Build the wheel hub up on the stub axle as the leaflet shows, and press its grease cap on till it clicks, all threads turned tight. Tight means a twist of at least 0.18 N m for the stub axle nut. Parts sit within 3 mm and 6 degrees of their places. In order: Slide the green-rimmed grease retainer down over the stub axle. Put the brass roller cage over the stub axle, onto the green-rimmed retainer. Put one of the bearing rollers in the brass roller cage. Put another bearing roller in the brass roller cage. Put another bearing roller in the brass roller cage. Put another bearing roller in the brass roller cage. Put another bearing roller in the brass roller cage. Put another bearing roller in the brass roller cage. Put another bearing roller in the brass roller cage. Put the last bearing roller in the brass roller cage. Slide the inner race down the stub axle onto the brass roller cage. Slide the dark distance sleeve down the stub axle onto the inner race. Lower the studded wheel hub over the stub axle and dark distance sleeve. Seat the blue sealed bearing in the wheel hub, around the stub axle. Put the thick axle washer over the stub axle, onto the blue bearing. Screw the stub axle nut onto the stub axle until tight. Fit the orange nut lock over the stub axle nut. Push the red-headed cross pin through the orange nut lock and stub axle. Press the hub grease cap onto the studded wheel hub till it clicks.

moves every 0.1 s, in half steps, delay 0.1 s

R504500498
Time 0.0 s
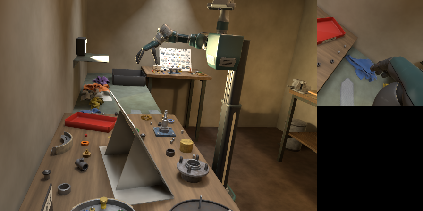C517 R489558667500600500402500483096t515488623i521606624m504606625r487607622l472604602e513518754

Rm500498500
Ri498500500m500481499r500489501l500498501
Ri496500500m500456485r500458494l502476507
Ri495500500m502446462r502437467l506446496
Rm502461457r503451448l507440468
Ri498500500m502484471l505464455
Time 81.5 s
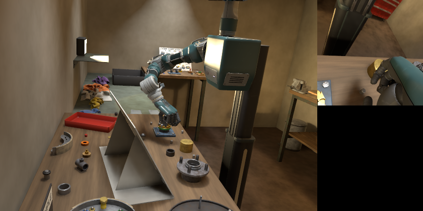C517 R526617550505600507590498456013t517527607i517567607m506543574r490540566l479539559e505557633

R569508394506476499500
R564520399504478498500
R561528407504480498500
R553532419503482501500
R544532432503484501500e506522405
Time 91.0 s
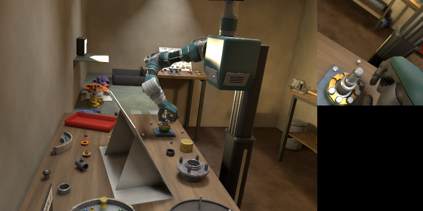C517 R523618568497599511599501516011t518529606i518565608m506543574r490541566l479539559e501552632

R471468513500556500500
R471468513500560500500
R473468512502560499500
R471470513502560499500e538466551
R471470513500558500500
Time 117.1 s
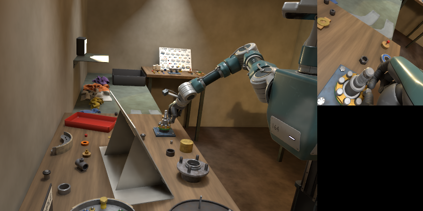C517 R529622580487599495481503598001t518534607i519556608m507545566r490541558l478541553e608525554

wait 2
R502502499
R502504499
R502506499
R501506497
hold
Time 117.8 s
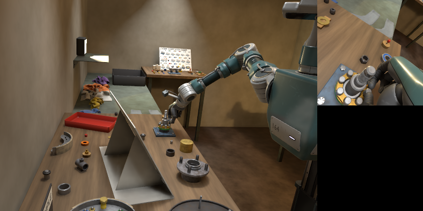C517 R529623581487599495481503598001t518534607i519556608m507545566r490541558l478541553e608525555

hold
hold
R502502499
R502504499t500502499i500498499m500500501r500500501l500500501
R501504497t500501500i500499500
Rt500499500i500501500m500500499r500500499l500500499
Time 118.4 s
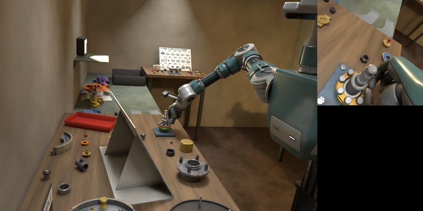C517 R529624581487599495481503598001t518534607i519556608m507545566r490541559l478541553e607526555

Rt500498500i500502500m500500499r500500499l500500499
Rt500497500i500503500m500499500
Rt500497500i499506500m500499504r500500503l500500502
Rt500499500m500500506r500500504
Rm500500506r500499503l501498503
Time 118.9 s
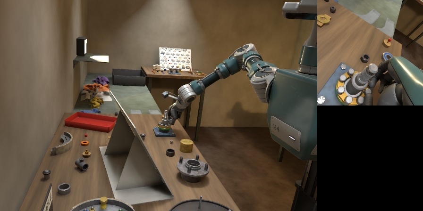C517 R529624580487599495481503598005t518531607i519559608m507544567r490541559l478541553e607526555

R502496499t500499500i500502500r500500502l501498503
R504486498t500499500i500501500m500500502r500500502l501499504e511500500
R508474499r500500502e519496498
R515470500m500500501r500500502
R518472501r500500502l500500501
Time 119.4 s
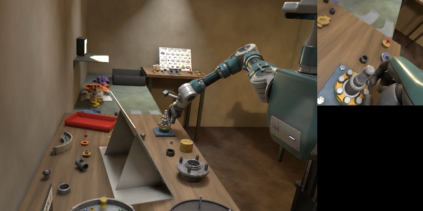C517 R529622581487599495482503598008t518530607i518563608m507544573r490541564l479539559e609525554

R513482501
Rr500499501
hold
hold
hold
R501496473500504500500t499498500i499503500
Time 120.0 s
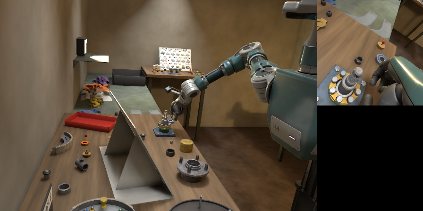C517 R532618581487599495482503598008t518530607i518563608m507544574r490540566l479539559e612523554

R500492447501508502500t499496500i499504500
R499490419503510501500
R499492406503512501500t500498500
R499506400502514499500
R498520402502514499500
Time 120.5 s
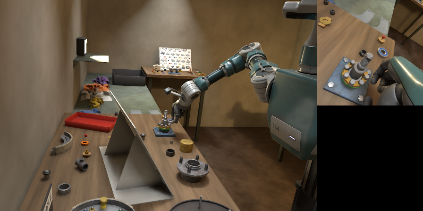C517 R532617567486599497488502599014t517527607i517567608m507544574r490540566l479539559e611524554

R497534416502512499500
R499542435502510499500
R501544453
R501540469500504500500
R502522484500502500500
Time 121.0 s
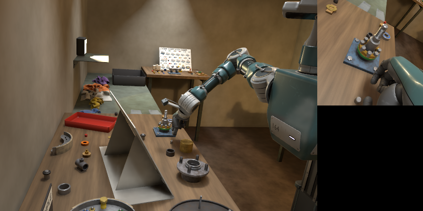C517 R531625548486599500498500600014t517527607i517567608m507544574r490540566l479539559e599532556

R502508495
hold
hold
R501510502
R500522504
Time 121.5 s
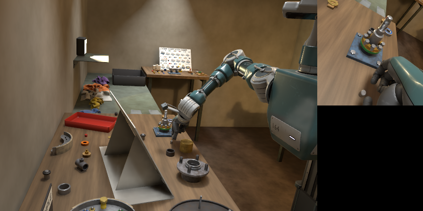C517 R531629546486599500499500600014t517527607i517567608m507544574r490540566l479539559e596533556

R500526504
R501524502
R502518499
R502514499
R502508499
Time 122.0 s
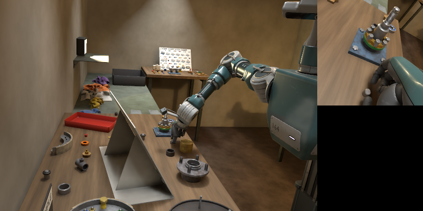C517 R531635547486599500499500600014t517527607i517567608m507544574r490540566l479539559e593535556

hold
hold
R501498497t500503500i500497500
Rt501505500i501495500
Ri501495500
Rt500503500i500495500
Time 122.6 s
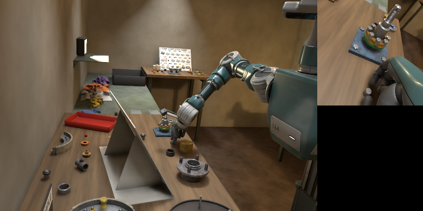C517 R531635548486599500499500600010t517529607i518565608m507544574r490540566l479539559e593536556

Ri501495500
Rt500502500i501495500
Rt500502500i501495500
Rt500503500i500495500
Rt500501500i500499500
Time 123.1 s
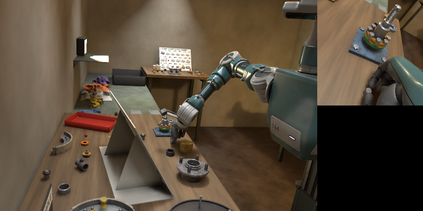C517 R531635547486599500499500600002t518533607i519557608m507544574r490540566l479539559e593536556

Rt500501498i500498498
Rt501503497i501496497m500500497r500501498l500501498
Rr500500497l501500497
Rt501504498i501496498m500500497r500500497l501500497
Rm500500497r500500497l500500498
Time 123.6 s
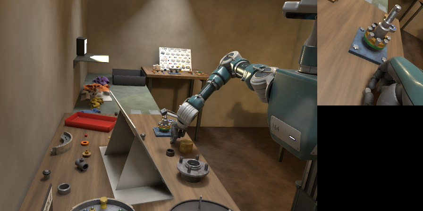C517 R531635548486599500499500600001t518534606i519556608m507544572r490540564l479539558e593536556

Rt500502499i500497499m500500497r500500497l500500498
R501496497m500500497r500501498l500501498
R501482497r500501498
R502462499l500501499
R502438504500496500500
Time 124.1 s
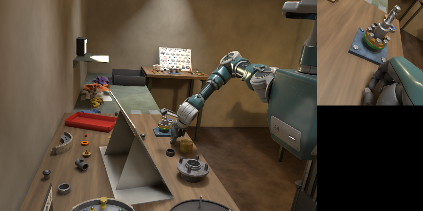C517 R531634547486599500499500600000t518534606i519556608m507544567r490541560l479540554e593535556

R500418511500490500500e559468500
R498400525500476500500
R497390543501462502500
R501392561503450501500
R507402574503444501500
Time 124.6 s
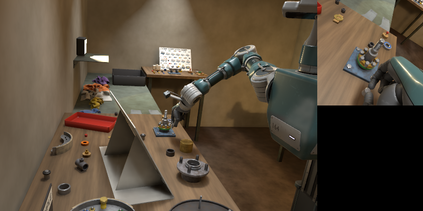C517 R530613553486599498483500599000t518534606i519556608m507544567r490541559l479541554e610525554

R517428591500442500500i501496498
R525452605498446501500t500503499m500500499r499501499e561450466
R521478596498454501500i501495497m500501498l500500499e523460479
R510494576501462502500t500504498m500501498r500501498l500501498e489464490
R502504563503464501500t500505497i501494496m500501498r500501498e473476499
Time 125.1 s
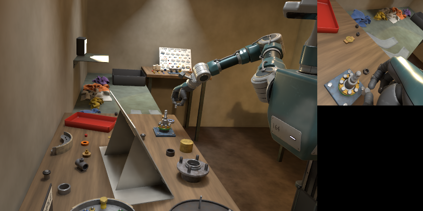C517 R535596576489599491441501581001t518534607i519555608m507544566r490542559l478541554e628511547

R482520552503464501500t500506497m500500498r500501498l500501498e468518517
R455546536501464502500
R450570516500470500500
R467582504502482499500
R488576497502492499500
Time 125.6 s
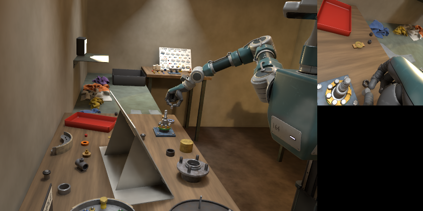C517 R528605588492599488419500559001t518534607i519555608m507545563r490543556l478542551e620517551

R499562494
R502540495t500504498i501495498
Rt500502499i501497499m500500501l501499501
R501504497i501497498m500500502r500499502l501499502
hold
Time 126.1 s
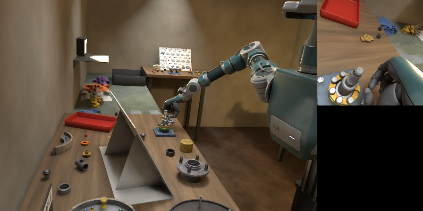C517 R527619588493599488417500556001t518534607i519555608m507545564r490543556l478542551e613523554

Rm500500502
R497502493504502498500
R491508484506502495500
R489516481506500495500
R493518485505498496500
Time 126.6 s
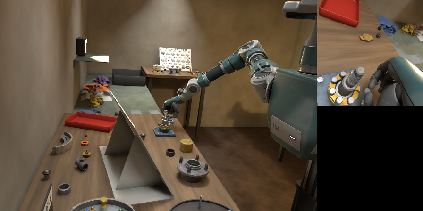C517 R526620587494599491418500557001t518534607i519555608m507544566r490542558l479541553e611521553

R499514492
hold
hold
hold
hold
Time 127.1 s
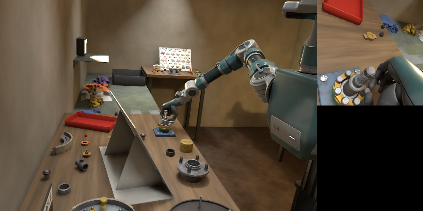C517 R525622586496600492417501556001t518534607i519555608m507545566r490542558l479541553e608521554

hold
R501500493
R500500491
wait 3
R501500497
R503502497
